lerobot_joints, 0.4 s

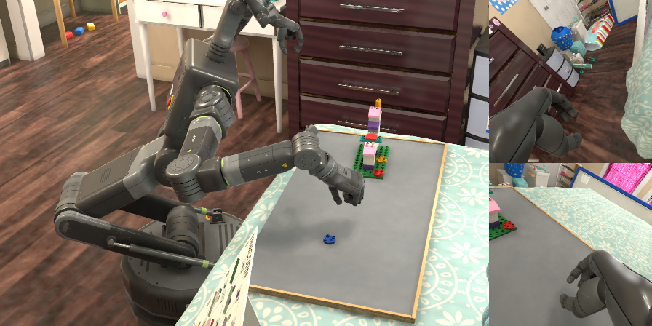R joints 134 108 -93 100 101 -69 3, 448 -548 77, 3 26 -97, 99 -11 1, 11, tips 15 29 124, 15 65 126, 7 43 74, -10 40 66, -21 39 60. L joints 133 72 -60 140 90 -110 78, 415 277 195, 6 1 -100, -96 -26 -6, 28, tips 15 -25 124, 24 -69 125, 6 -69 125, -10 -40 66, -21 -39 59. Torso joints 50. Base. Camera 135 -1948 1000, 3 87 -49, 100 -7 -5
{"right_j1.pos": 133.7, "right_j2.pos": 107.7, "right_j3.pos": -93.0, "right_j4.pos": 100.2, "right_j5.pos": 100.5, "right_j6.pos": -68.9, "right_j7.pos": 3.0, "right_grip.pos": 11, "right_thumb_x.pos": 15.0, "right_thumb_y.pos": 28.5, "right_thumb_z.pos": 124.3, "right_index_x.pos": 15.0, "right_index_y.pos": 65.1, "right_index_z.pos": 125.6, "right_middle_x.pos": 6.5, "right_middle_y.pos": 43.2, "right_middle_z.pos": 74.5, "right_ring_x.pos": -9.9, "right_ring_y.pos": 40.1, "right_ring_z.pos": 66.3, "right_little_x.pos": -20.9, "right_little_y.pos": 39.0, "right_little_z.pos": 59.7, "left_j1.pos": 132.7, "left_j2.pos": 71.8, "left_j3.pos": -59.7, "left_j4.pos": 140.4, "left_j5.pos": 90.2, "left_j6.pos": -110.2, "left_j7.pos": 78.0, "left_grip.pos": 30, "left_thumb_x.pos": 14.7, "left_thumb_y.pos": -25.3, "left_thumb_z.pos": 124.0, "left_index_x.pos": 23.5, "left_index_y.pos": -68.5, "left_index_z.pos": 125.4, "left_middle_x.pos": 6.1, "left_middle_y.pos": -68.8, "left_middle_z.pos": 125.0, "left_ring_x.pos": -9.8, "left_ring_y.pos": -39.9, "left_ring_z.pos": 65.9, "left_little_x.pos": -21.5, "left_little_y.pos": -39.4, "left_little_z.pos": 59.2, "t1.pos": 50.4, "forward.pos": 0.0, "left.pos": 0.0, "turn_left.pos": 0.0}

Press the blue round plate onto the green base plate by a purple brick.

{"right_j1.pos": 130.8, "right_j2.pos": 118.1, "right_j3.pos": -90.2, "right_j4.pos": 102.1, "right_j5.pos": 88.5, "right_j6.pos": -66.0, "right_j7.pos": 19.1, "right_grip.pos": 12, "right_thumb_x.pos": 15.0, "right_thumb_y.pos": 28.3, "right_thumb_z.pos": 124.3, "right_index_x.pos": 14.8, "right_index_y.pos": 64.8, "right_index_z.pos": 125.5, "right_middle_x.pos": 6.5, "right_middle_y.pos": 43.2, "right_middle_z.pos": 75.0, "right_ring_x.pos": -9.9, "right_ring_y.pos": 40.2, "right_ring_z.pos": 66.8, "right_little_x.pos": -20.7, "right_little_y.pos": 39.0, "right_little_z.pos": 59.7, "left_j1.pos": 132.7, "left_j2.pos": 71.8, "left_j3.pos": -59.7, "left_j4.pos": 140.3, "left_j5.pos": 90.2, "left_j6.pos": -110.3, "left_j7.pos": 78.0, "left_grip.pos": 29, "left_thumb_x.pos": 14.8, "left_thumb_y.pos": -25.8, "left_thumb_z.pos": 123.9, "left_index_x.pos": 23.5, "left_index_y.pos": -68.9, "left_index_z.pos": 125.4, "left_middle_x.pos": 6.0, "left_middle_y.pos": -68.7, "left_middle_z.pos": 124.9, "left_ring_x.pos": -9.8, "left_ring_y.pos": -39.8, "left_ring_z.pos": 65.9, "left_little_x.pos": -21.4, "left_little_y.pos": -39.6, "left_little_z.pos": 59.3, "t1.pos": 49.9, "forward.pos": -0.1, "left.pos": 0.0, "turn_left.pos": 0.0}
